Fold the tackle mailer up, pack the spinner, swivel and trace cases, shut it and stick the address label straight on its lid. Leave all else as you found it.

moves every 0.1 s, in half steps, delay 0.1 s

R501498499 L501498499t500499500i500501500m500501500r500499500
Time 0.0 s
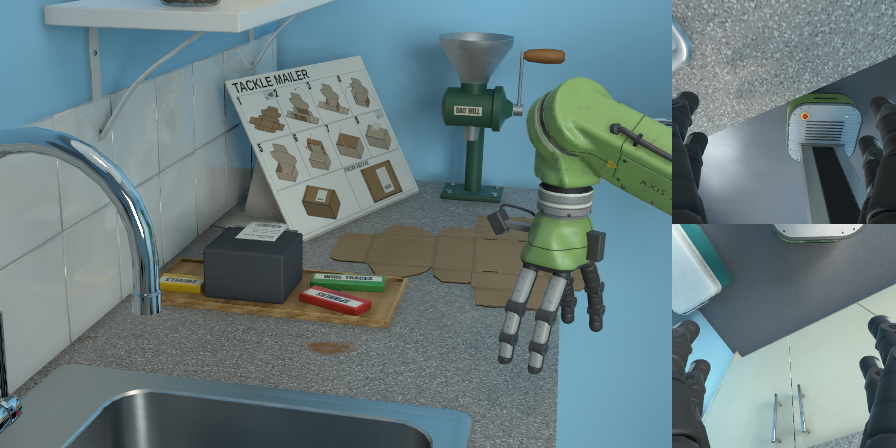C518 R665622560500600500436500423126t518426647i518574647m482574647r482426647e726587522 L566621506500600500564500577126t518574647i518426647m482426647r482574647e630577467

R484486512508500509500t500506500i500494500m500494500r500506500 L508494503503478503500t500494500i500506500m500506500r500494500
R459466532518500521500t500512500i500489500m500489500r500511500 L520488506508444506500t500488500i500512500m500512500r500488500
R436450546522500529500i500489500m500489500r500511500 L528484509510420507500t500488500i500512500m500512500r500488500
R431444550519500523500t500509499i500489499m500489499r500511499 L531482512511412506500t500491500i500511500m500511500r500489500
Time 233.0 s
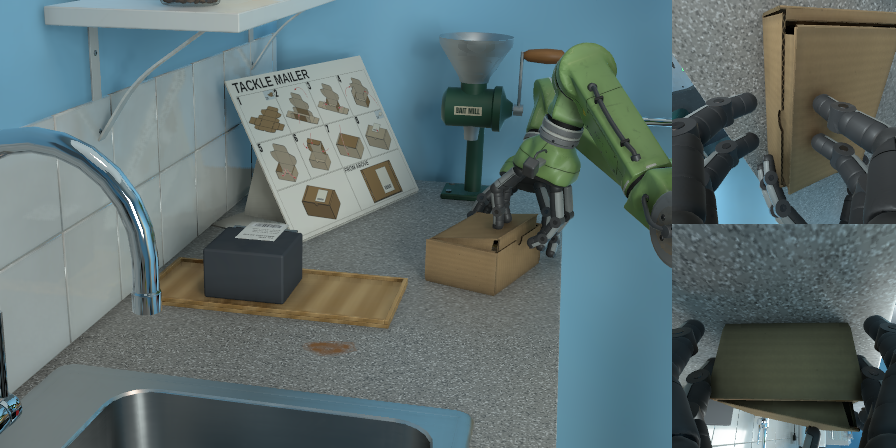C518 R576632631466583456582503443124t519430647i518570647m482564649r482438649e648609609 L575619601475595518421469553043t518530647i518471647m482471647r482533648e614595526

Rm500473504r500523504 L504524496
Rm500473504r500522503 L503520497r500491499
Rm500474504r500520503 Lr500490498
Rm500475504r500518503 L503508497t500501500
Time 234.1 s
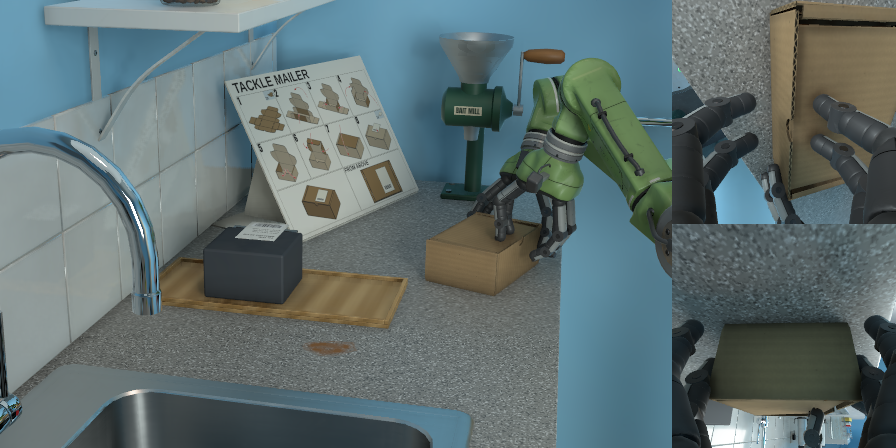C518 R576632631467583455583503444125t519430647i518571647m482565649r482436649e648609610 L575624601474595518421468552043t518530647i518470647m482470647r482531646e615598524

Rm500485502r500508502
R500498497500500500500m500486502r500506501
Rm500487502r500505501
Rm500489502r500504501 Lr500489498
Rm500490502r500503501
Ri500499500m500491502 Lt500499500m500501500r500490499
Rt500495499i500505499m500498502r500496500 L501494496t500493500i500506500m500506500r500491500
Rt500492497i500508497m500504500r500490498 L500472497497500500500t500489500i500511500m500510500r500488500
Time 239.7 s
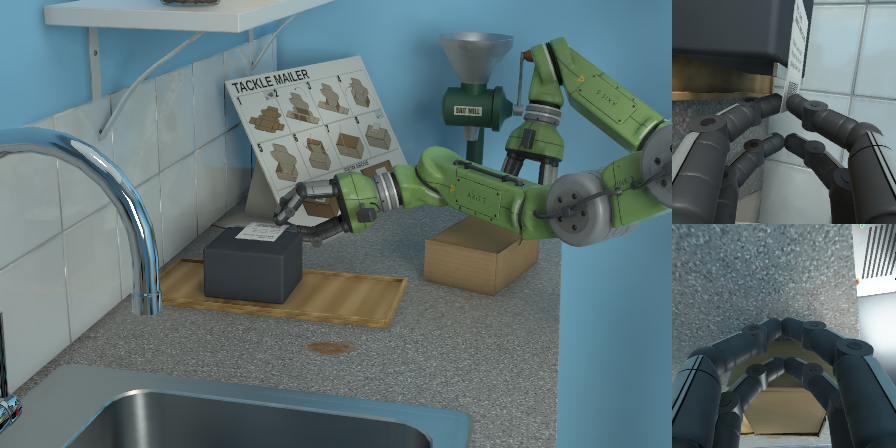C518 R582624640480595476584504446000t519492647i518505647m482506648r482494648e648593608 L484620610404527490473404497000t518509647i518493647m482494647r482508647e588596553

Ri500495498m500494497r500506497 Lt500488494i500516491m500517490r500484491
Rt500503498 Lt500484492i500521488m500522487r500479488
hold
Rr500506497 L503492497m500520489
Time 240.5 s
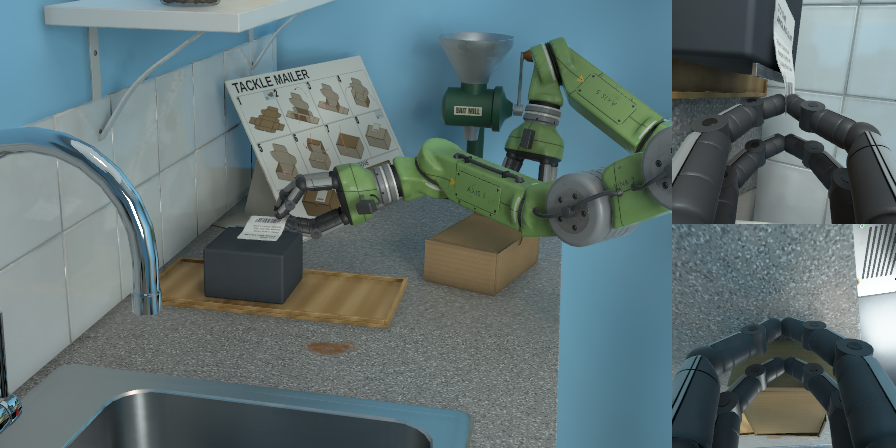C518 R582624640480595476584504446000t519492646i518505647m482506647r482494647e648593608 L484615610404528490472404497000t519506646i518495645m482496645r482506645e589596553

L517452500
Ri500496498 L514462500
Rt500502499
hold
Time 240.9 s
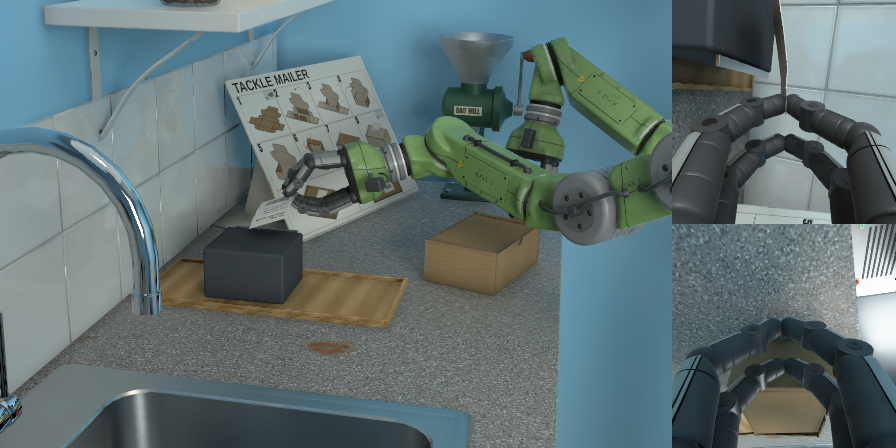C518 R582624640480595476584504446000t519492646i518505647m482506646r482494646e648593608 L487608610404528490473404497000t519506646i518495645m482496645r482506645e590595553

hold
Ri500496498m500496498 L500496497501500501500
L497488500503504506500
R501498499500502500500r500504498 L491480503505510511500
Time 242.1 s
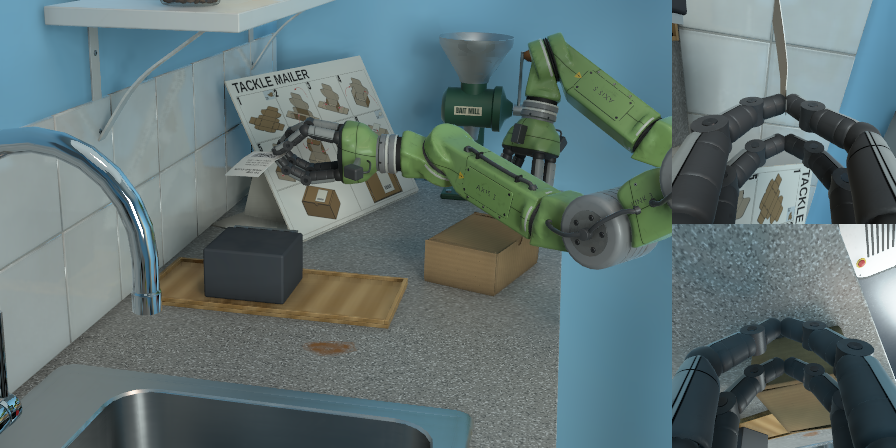C518 R580623641480595477568496426000t519492646i518504647m482506646r482494646e647592609 L483592617402501519497401488000t519506646i518495645m482496645r482506645e592601545

R497492500496524496500 L517460517510528519500
R497494500497524494500 L522462517508530517500
R496494499497522494500 L528464517508530517500
R496494499496522496500 L532468516507532516500
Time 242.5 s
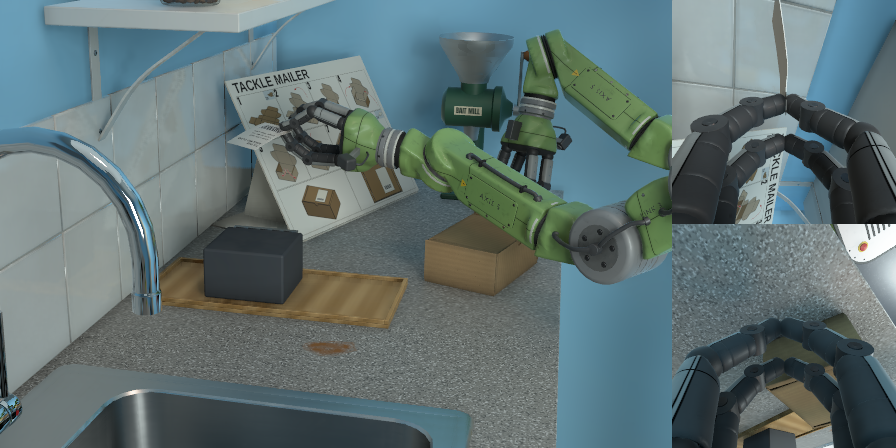C518 R579622642480595477554491416000t519492646i518504647m482506646r482494646e646592610 L487584622408487538506402481000t519506646i518495645m482496645r482506645e593604540

R497494500496522496500 L539470518505534514500
R496494501494522494500m500497498 L544470516505534511500
R496494501496522493500i500497498 L548474515504534510500
R497492500497522494500r500503498 L549478513501534510500
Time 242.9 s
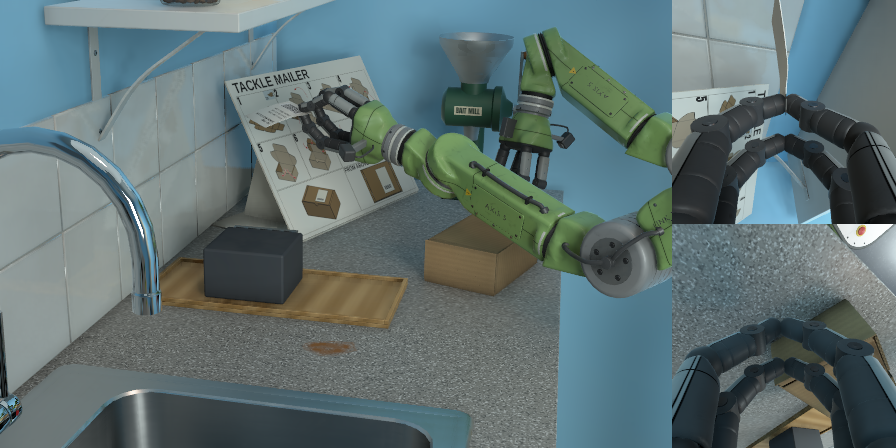C518 R578621642480595477539486409000t519492646i518504647m482507646r482494646e645591611 L495578627421478557510404475000t519506646i518495645m482496645r482506645e596606535

R497494500496522496500 L551482509501534510500i500518490
R496494499496522496500 L555484508500534508500
R496496499497522494500 L559490507497534506500
R497496500497522494500 L564494505496534504500
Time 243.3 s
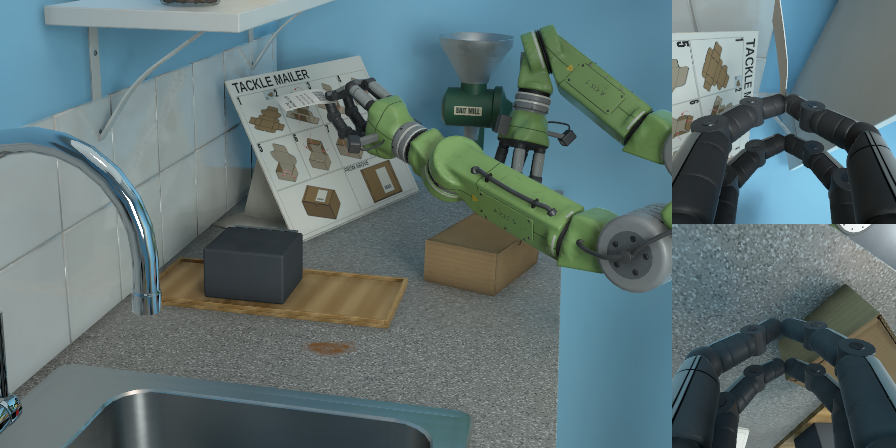C518 R577620642480596478522482404000t519492646i518505646m482507645r482494646e644590611 L508575630440473576509404473000t519506646i518495645m482496645r482506645e600599528

R497496500496522496500 L565498504494534503500
R496496501496522496500 L564502502493534504500
R496496501497524494500 L566508500491534503500
R496496501497524494500 L568514495487534501500
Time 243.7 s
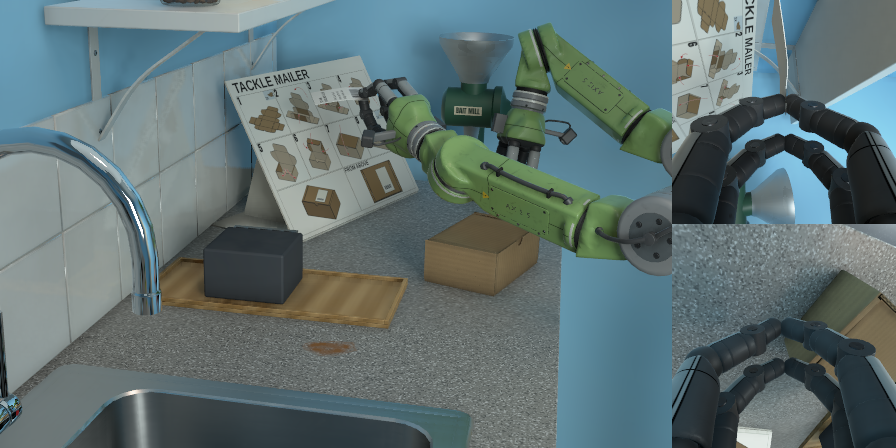C518 R576619643480596478508479403000t519492646i518505646m482507645r482493646e643590612 L520575631458476587505403476000t519506646i518495645m482496645r482506645e603594524

R497496500496522496500 L569516491486532500500
R497496500496522496500 L567518488486530500500
R497496500496522496500 L568524484484530498500
R497498500497524494500 L568526481482530498500e514500483
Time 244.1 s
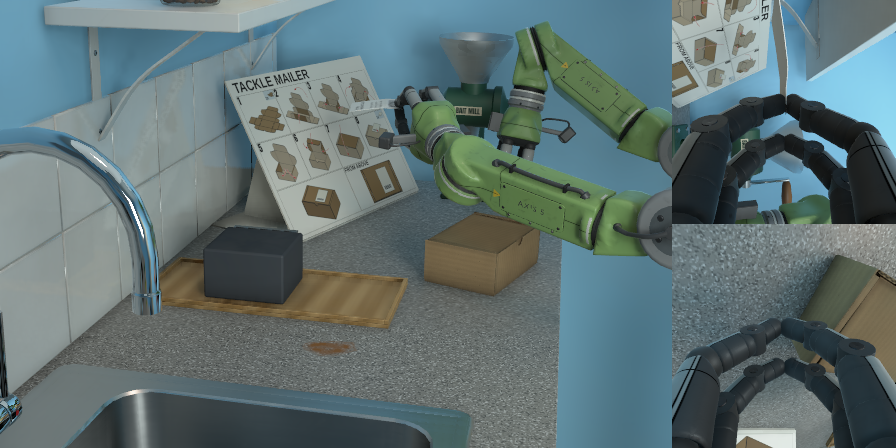C518 R575619643480596479491476403000t519492646i518505646m482507645r482493646e642590612 L535579630478485596500401485000t519506646i518495645m482496645r482506645e607591519

R496498501497524494500e497486500 L565530478479530498500e514512483
R496496501497524494500 L563532475479528498500e513512485
R496494501496522496500 L558534471477524497500e516504485
R497498500496522496500 L557538467476524498500e516504485
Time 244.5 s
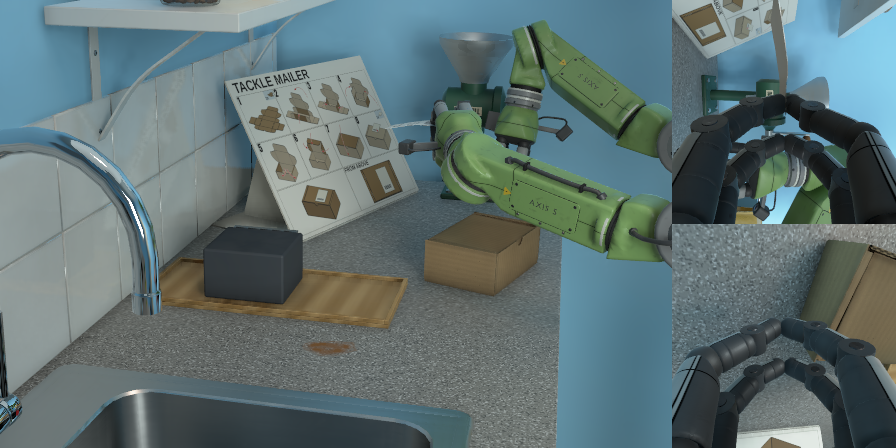C518 R574618644481596479473475407000t519492646i518505646m482507645r482493646e642588613 L549586625497499600497400499000t519506646i518495645m482496645r482506645e611592515

R497496500496524496500e493498504 L557538464473524498500e514506486
R497496500494524494500 L557542458470522498500e514508486
R496496501494524494500e494490503 L550544454470520498500e517504486
R496498501497524494500 L546544453470518498500e514502489
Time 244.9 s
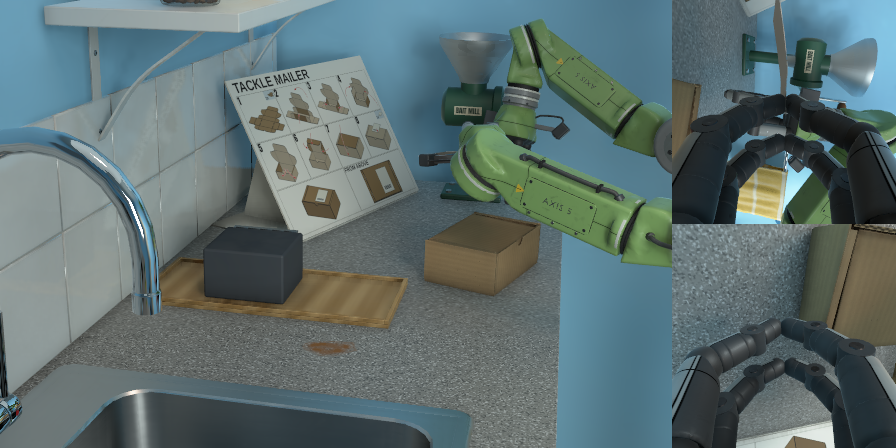C518 R573618644481596479455472415000t519492646i518505646m482507645r482493646e640587614 L562596616514521597497402522000t519506646i518495645m482496645r482506645e616593511

R497498500497522494500 L539538454472514497500e513502490
R497500500496522496500 L535536455473512498500e511502492
R496496501496524496500e496494501 L527528462477510500500e504502496
R496496501496522496500r500504499e499494501 L520522469483508500500e507494496
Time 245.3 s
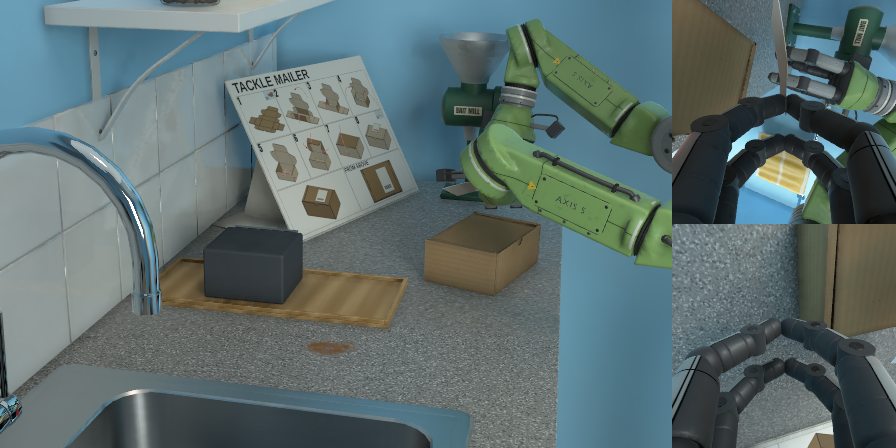C518 R572618645481596479441472424000t519492646i518505646m482507645r482493646e640587614 L569604607523538590498408539000t519506646i518495645m482496645r482506645e619593509

R499498499497514497500 L510512482490504498500
hold
L501500499
Rm500496499
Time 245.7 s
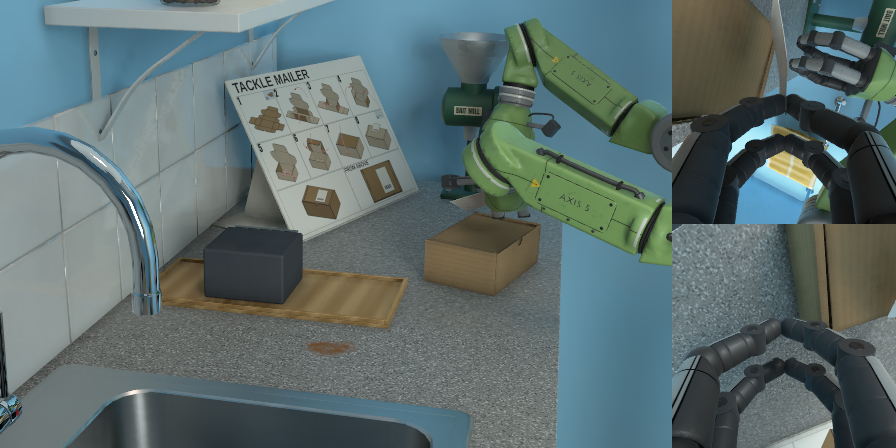C518 R571618645481596479436472429000t519492646i518505646m482507645r482494646e639587614 L570606605524542588498410543000t519506646i518495645m482496645r482506645e619592509

R500496497 L501502499499500501500
R495490480497500503500 L501514499494502500500
R486482463494500506500i500496498 L501528499490502496500
R484480454493500507500 L501532499490502496500
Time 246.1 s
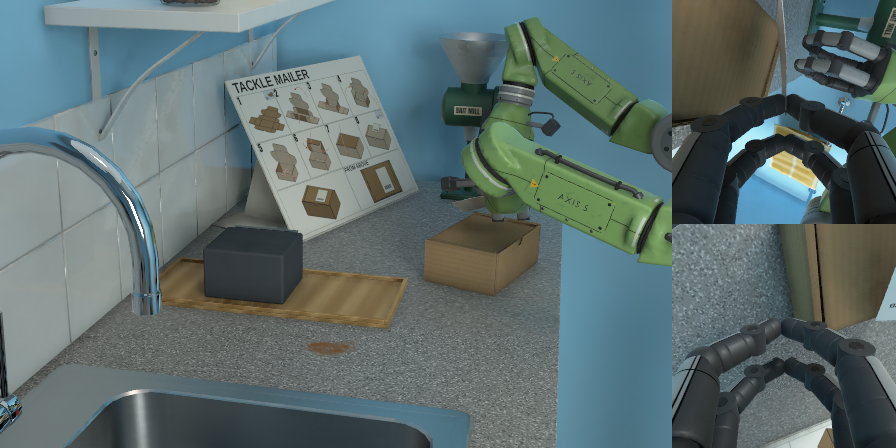C518 R570617642480596478436471429000t519492646i518505646m482507646r482494646e639587614 L570608605525544586498411546000t519506646i518495645m482496645r482506645e619592509

R482482456491500508500 L501530499493500496500
R485490459491502508500 L501522499496500499500
R486494463493502507500 L501518499
R486496466493500504500 L501514499
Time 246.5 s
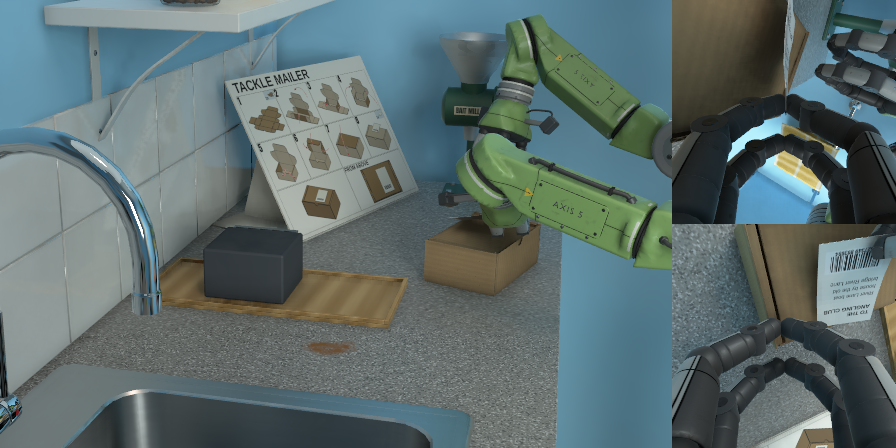C518 R566614634475593473437464431000t519492646i518505646m482507646r482494646e639589612 L570614605527547584496413550000t519506646i518495645m482496645r482506645e618592510

R488496470493500504500 L501510499
R493498479 L501506499
hold
Rr500503498 Lt500485492i500517491
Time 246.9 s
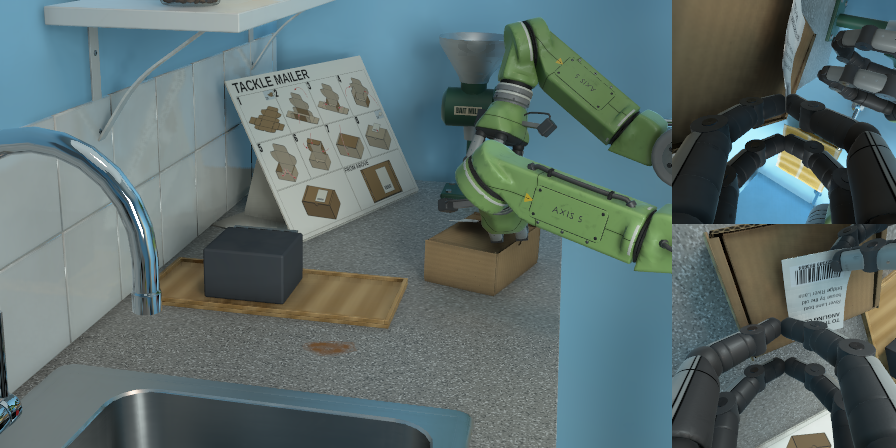C518 R564613629473592470438460433000t519492646i518505646m482507646r482494646e639591611 L570616605527547584496413550000t519506646i518495645m482496645r482506645e618593510

hold
hold
hold
R496502484 L503492494
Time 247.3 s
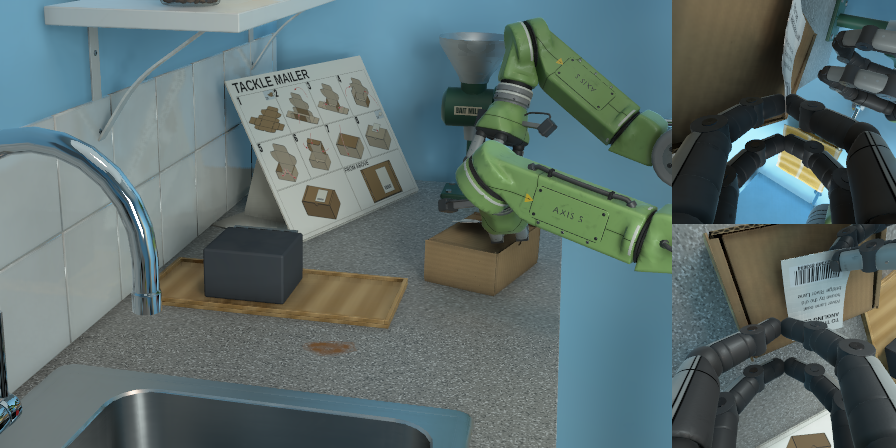C518 R564613629473592470438460433000t519492646i518505646m482506646r482493646e639592611 L570616605527547584496413550000t519506645i518495645m482496645r482506645e618593510

R491504470 L503488492
R489504463 L506490489
R491502462 L507498487
R491502464 L504504490
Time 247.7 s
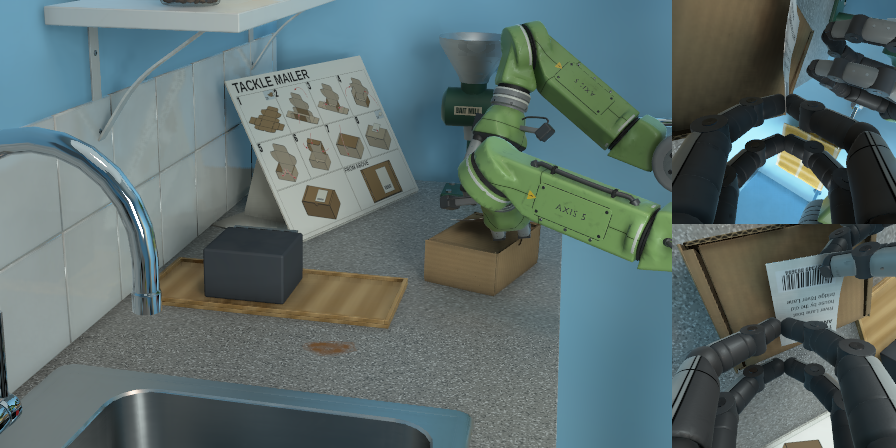C518 R562614623473592470438460433000t519492646i518505646m482506646r482493646e639593610 L571614603527547584496413550000t519506645i518495645m482496645r482506645e619592509

R493502470 L503508494
R496502482 L501506499
hold
hold
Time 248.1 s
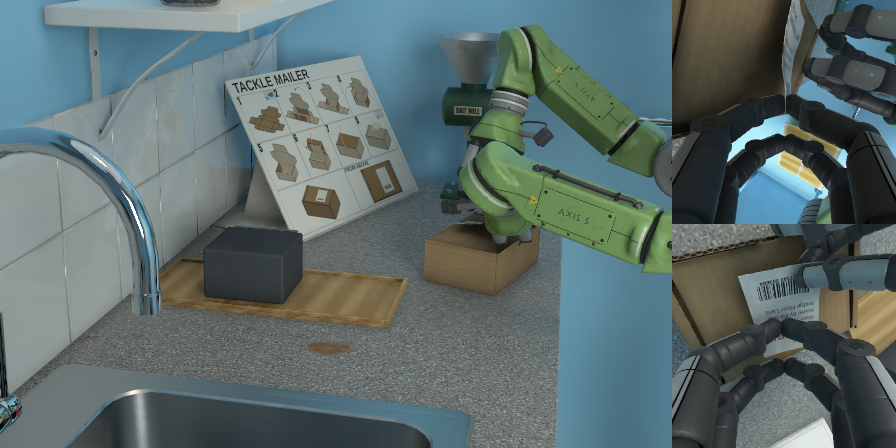C518 R560615618473592470438460433000t519492646i518505646m482506646r482493646e638595609 L571616602527547584496413550000t519506645i518495645m482496645r482506645e619593508

hold
R503498500
hold
R501498501
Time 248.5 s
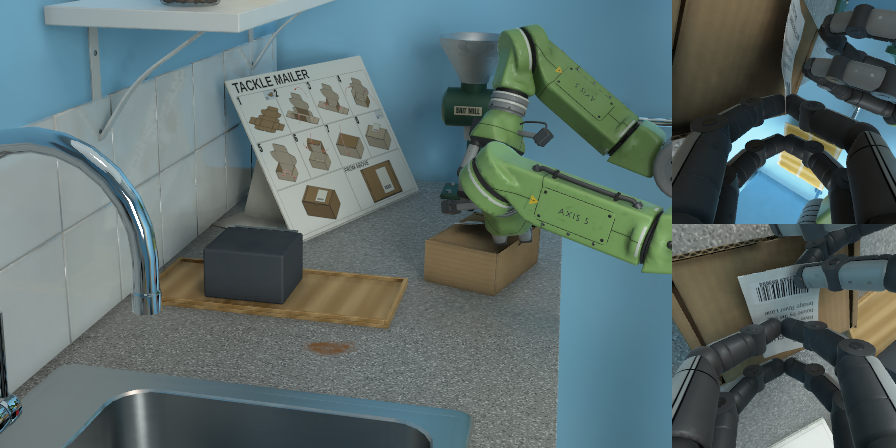C518 R561615618473592470438460433000t519492646i518505646m482506646r482493646e638595609 L571616602527547584496413550000t519506645i518495645m482496645r482506645e619593508

hold
hold
hold
R502512493
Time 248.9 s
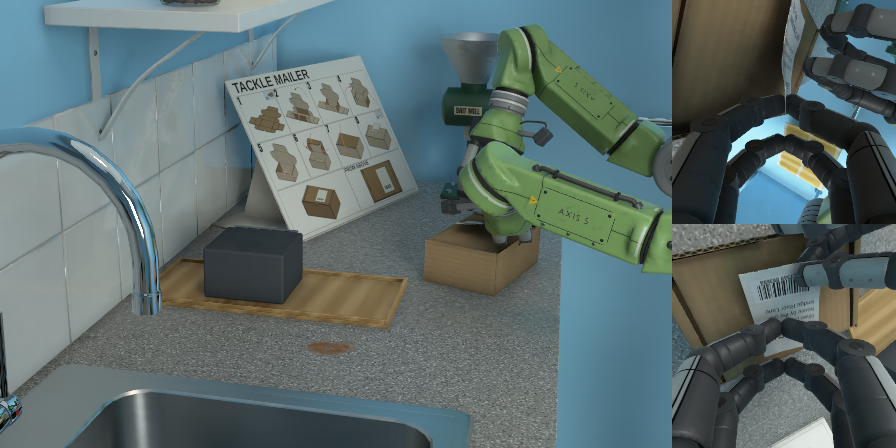C518 R560615619473592470438460433000t519492646i518505646m482506646r482493646e638595609 L571616602527547584496413550000t519506645i518495645m482496645r482506645e619593508

R500522489
R499524490
R500516494
R501512496
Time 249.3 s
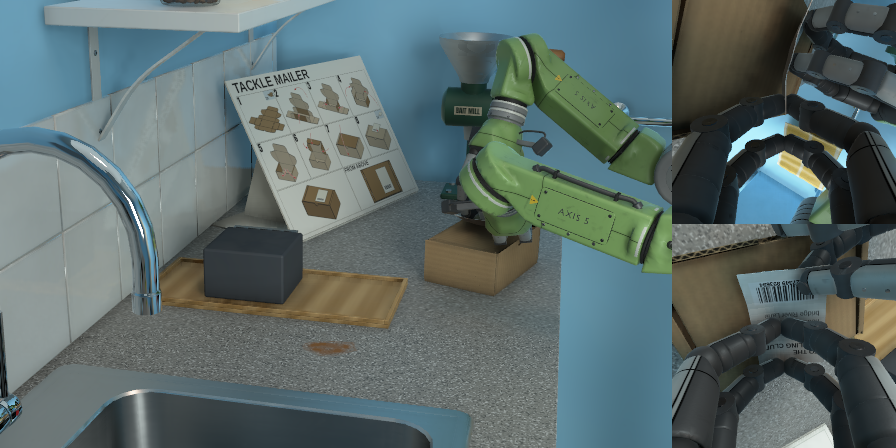C518 R560619617473592470438460433000t519492646i518505646m482506646r482493646e639598608 L571616602527547584496413550000t519506645i518495645m482496645r482506645e619593508

R503510497t500508496i500488494m500488494r500512494
Rt500513494i500481490m500481490r500520490
R501506499t500515493i500478488m500478488r500523488
Rr500523488
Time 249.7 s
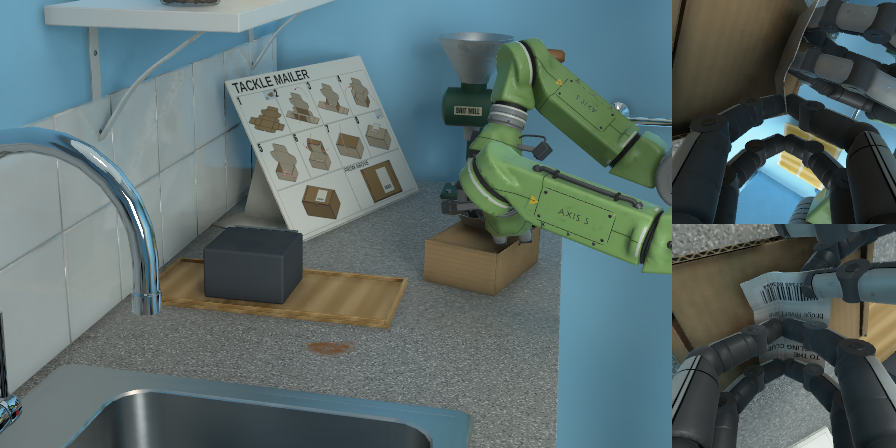C518 R560620617473591470438460433000t519493645i518504645m482505645r482494645e639599608 L571616602527547584496413550000t519506645i518495645m482496645r482506645e619593508

Rm500478489
Ri500478488r500523488
R501500499500498500500 L503496500500498500500
R501496499500494500500r500524488 L504494501500496500500
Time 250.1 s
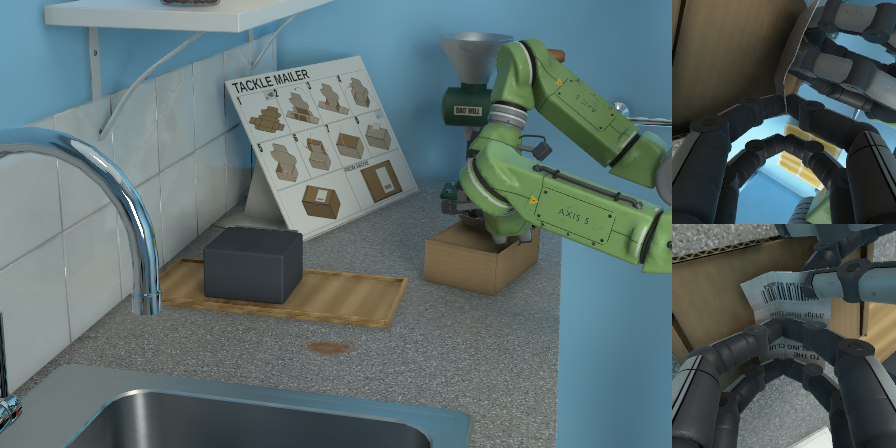C518 R560620617473591470438460433000t519494645i518504646m482504645r482494646e639599608 L571616602527547584496413550000t519506645i518495645m482496645r482506645e619593508

R501496499500492500500m500478488 L507496502500492500500
R501496499500488500500t500515493i500477488m500477488 L508498503500488500500
R503498497500486500500r500524487 L513498504500486500500
R503498497500484500500 L513498504500484500500
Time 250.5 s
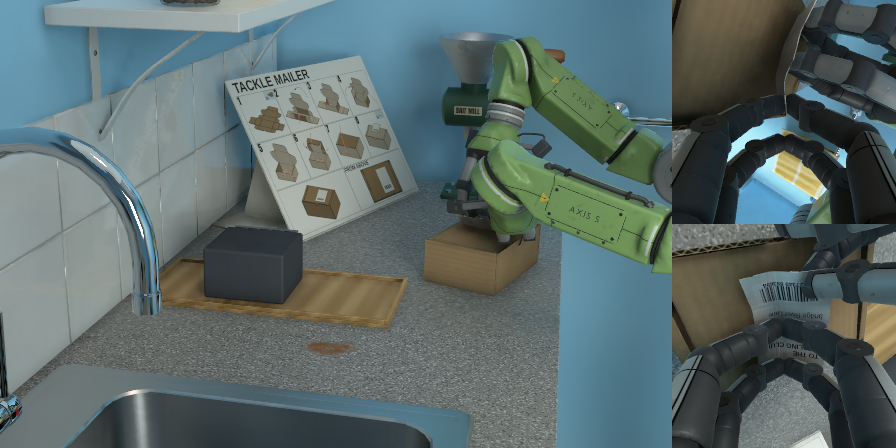C518 R560619617475591468443460428000t519493646i518504646m482505646r482495646e638598608 L572615603521547585493414550000t519506645i518495645m482496645r482506645e622593507

R501500499501484501500 L510500504500486500500
R501502499501488501500t500511495i500484492m500483492r500518492 L508500503503488500500
R501504499500492500500t500508497i500487494m500486494r500515494 L506500503503492500500
R501506499500494500500t500510495i500485492m500484492r500517492 L504502501500494500500
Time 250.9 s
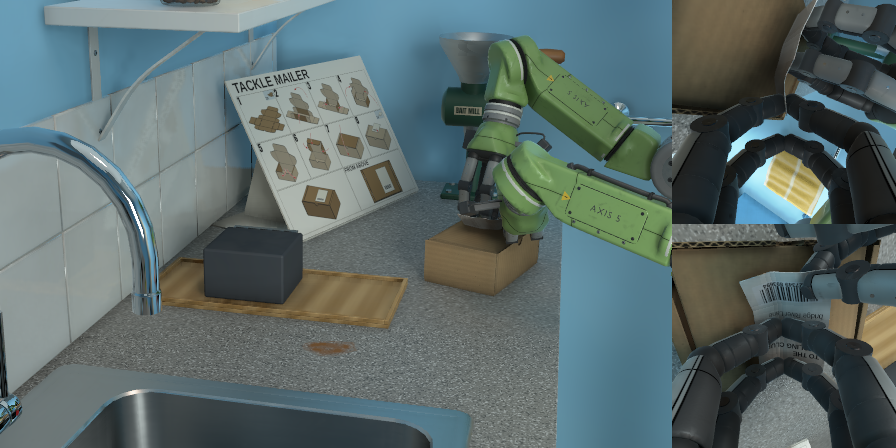C518 R560620617478591466450460423000t519493646i518504646m482505646r482494647e637596609 L574616604513547587488413548000t519506645i518495645m482496645r482506645e626593503

R501506499t500511495i500483491m500481491r500520490
R501506499t500513493i500480489m500479489r500522488
Rt500514493i500478488m500477488r500524487 Li501517491
Rt500515492i500477487m500476487r500525486 Li501517491
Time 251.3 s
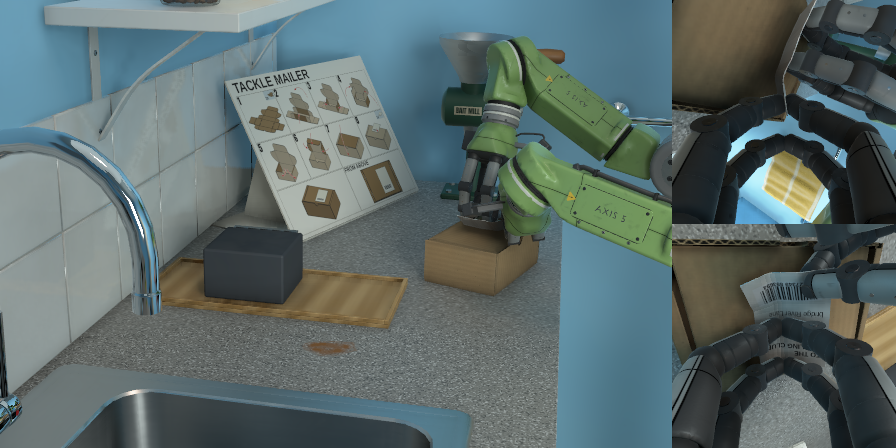C518 R560620617478591466452459422000t519494646i518504646m482505646r482494647e637595609 L574616604511548587487414549000t519506645i518495645m482496645r482506645e627593502

R501506499 Li501517491
R501510499503500503500 Li501518491
R501514499504500507500 Li501518491
R503518497504500507500 Li501518491
R503520497504502504500 Lt499489494i501514493m500515492r500485492
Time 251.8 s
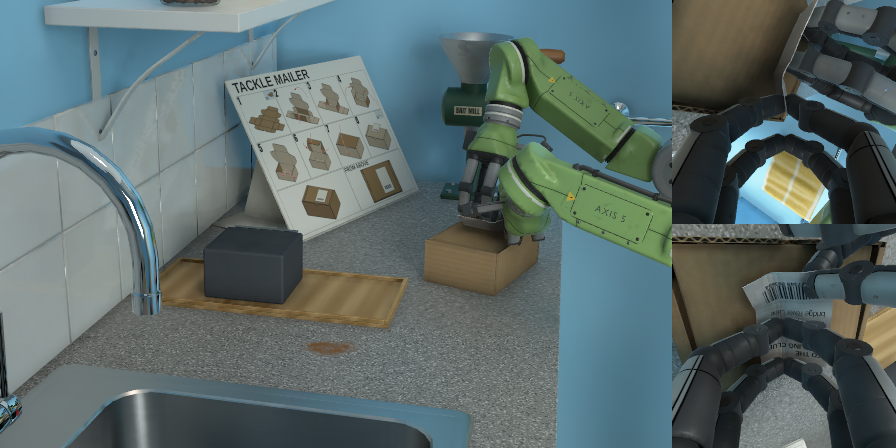C518 R560620617475591467454459421000t519494645i518504646m482505646r482495647e638598608 L574616604511548587487414549000t519505645i518494645m482496645r482506645e627593502

L501494501t500496498i500505498m500505498r500495498
L500492503t500501500i500499500m500499500r500501500
L499490504t500502500m500499500r500501500
L499490504t500502500i500499500m500498500r500502500
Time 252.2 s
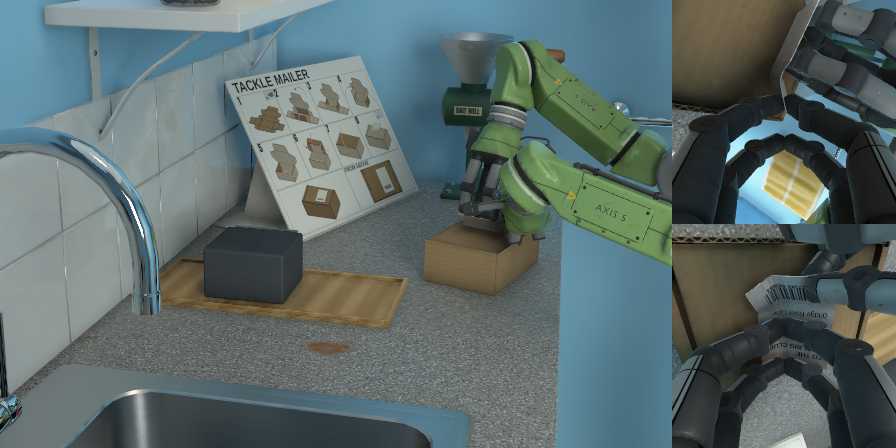C518 R560620617474591469454459421000t519495645i518504646m482505647r482495647e639598608 L574615605511547587487414549000t519506645i518493646m482495646r482507646e627593503

L499490504t500503500i500499499m500498500r500502500
L500492503t500506500i500496499m500494500r500505500
Lt500510501i500491499m500489500r500509500
L500498500i500491499r500509501
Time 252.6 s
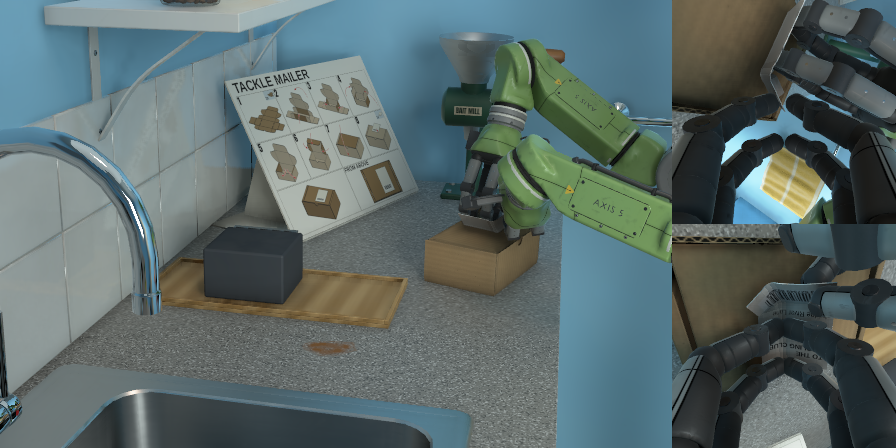C518 R560620617474591468454459421000t519495645i518504646m482505647r482495647e639598608 L574614606511547587487414549008t519511646i518487647m482491646r482511646e626592503

Lt500506501i500492500
Li500495500m500496501
R500518497500500500500
Lr500501500
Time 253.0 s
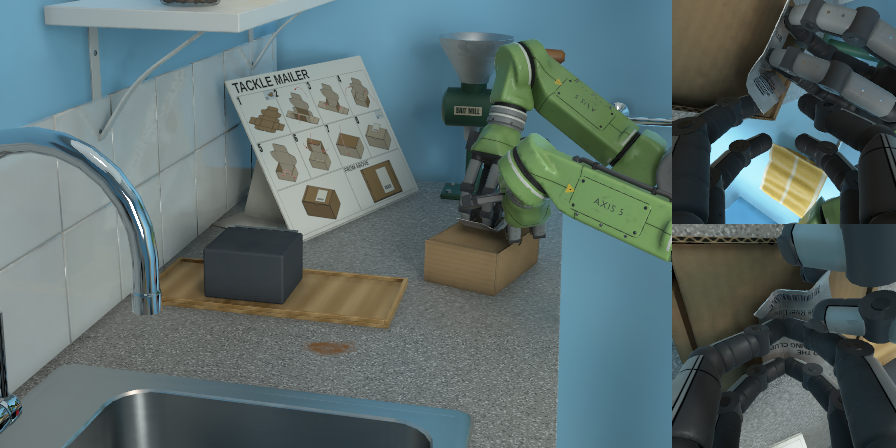C518 R560620617474591469454459421000t519495645i518505646m482505647r482495647e639598608 L574613606511547587487413548024t519518647i518478646m482482646r482518647e626592503

Li500501500
Li500502500
Li500503500
Li500503500
